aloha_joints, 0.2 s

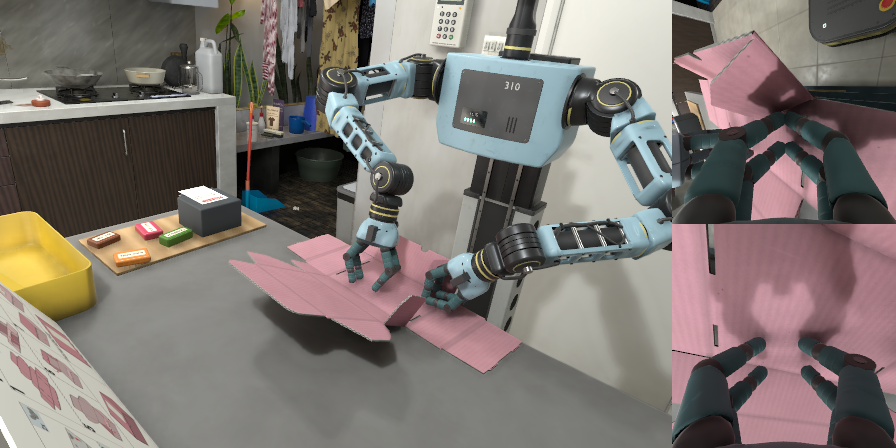R joints 85 20 -113 93 68 -60 -20, 491 -39 841, 25 4 -97, -21 98 -1, 32, tips 18 -26 130, 19 22 129, -19 27 131, -19 -27 131. L joints 39 46 -60 95 93 -62 -67, 435 90 846, -7 -65 -75, 9 75 -66, 0, tips 19 6 131, 19 -6 131, -19 -5 131, -19 8 131. Torso joints 731. Base. Camera 1184 434 1334, -70 -58 -40, -66 74 8
[0.678, 0.805, -1.048, 1.660, 1.631, -1.077, -1.161, 0.00, 0.019, 0.006, 0.131, 0.019, -0.006, 0.131, -0.019, -0.005, 0.131, -0.019, 0.008, 0.131, 1.481, 0.356, -1.975, 1.616, 1.186, -1.045, -0.356, 0.29, 0.018, -0.026, 0.130, 0.019, 0.022, 0.129, -0.019, 0.027, 0.131, -0.019, -0.027, 0.131, 0.731, 0.000, 0.000, 0.000]

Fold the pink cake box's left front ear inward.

[0.678, 0.804, -1.048, 1.661, 1.629, -1.075, -1.158, 0.00, 0.019, 0.003, 0.129, 0.019, -0.001, 0.129, -0.019, 0.000, 0.129, -0.019, 0.004, 0.129, 1.465, 0.357, -1.984, 1.611, 1.166, -1.025, -0.343, 0.34, 0.019, -0.027, 0.131, 0.019, 0.028, 0.130, -0.019, 0.027, 0.131, -0.019, -0.027, 0.131, 0.730, 0.000, 0.000, 0.000]
